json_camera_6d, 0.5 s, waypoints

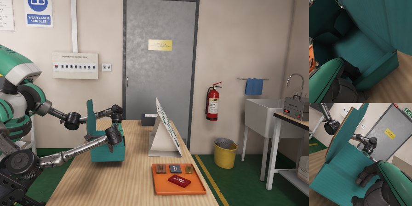R -209 211 1101, -10 76 64, -12 -65 75, 26, tips 15 25 124, 23 65 125, 6 66 124, -10 40 66, -21 39 59. L -247 257 1358, -4 97 26, -5 -26 96, 5, tips 16 -30 125, 23 -51 124, 6 -49 123, -10 -43 56, -22 -42 51. Base. Camera 546, 3 -98 -20
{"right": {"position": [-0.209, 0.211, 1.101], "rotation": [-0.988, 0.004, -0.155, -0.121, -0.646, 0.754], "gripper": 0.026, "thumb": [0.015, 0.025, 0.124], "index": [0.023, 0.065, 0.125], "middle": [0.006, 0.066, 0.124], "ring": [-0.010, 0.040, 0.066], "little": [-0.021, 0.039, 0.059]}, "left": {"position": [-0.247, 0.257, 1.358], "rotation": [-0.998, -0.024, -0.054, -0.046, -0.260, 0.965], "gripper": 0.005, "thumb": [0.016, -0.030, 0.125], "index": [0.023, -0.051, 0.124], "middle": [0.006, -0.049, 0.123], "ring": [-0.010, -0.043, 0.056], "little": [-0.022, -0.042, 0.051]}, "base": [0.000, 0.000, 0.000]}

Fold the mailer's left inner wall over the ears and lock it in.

{"right": {"position": [-0.212, 0.234, 1.124], "rotation": [-0.987, 0.002, -0.158, -0.143, -0.440, 0.886], "gripper": 0.035, "thumb": [0.015, 0.024, 0.124], "index": [0.025, 0.075, 0.126], "middle": [0.007, 0.076, 0.127], "ring": [-0.010, 0.040, 0.066], "little": [-0.021, 0.039, 0.060]}, "left": {"position": [-0.247, 0.267, 1.358], "rotation": [-0.998, -0.028, -0.053, -0.044, -0.256, 0.966], "gripper": 0.000, "thumb": [0.016, -0.045, 0.121], "index": [0.023, -0.050, 0.124], "middle": [0.005, -0.049, 0.123], "ring": [-0.010, -0.043, 0.056], "little": [-0.021, -0.042, 0.051]}, "base": [0.000, 0.000, 0.000]}
